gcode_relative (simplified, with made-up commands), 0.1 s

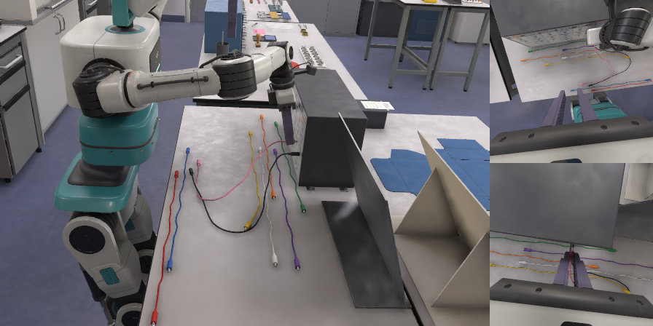R 528 -8 997, 21 0 -98, 1 -100 0, 11. L 348 135 1268, 0 0 -100, 0 -100 0, 30. Base. Camera 323 -1235 1593, 6 87 -48, 100 -3 5

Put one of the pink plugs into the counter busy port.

T1 G91 G1 X3.4 Y0.2 Z-0.1 A0.0 B0.0 C0.0 S0.0
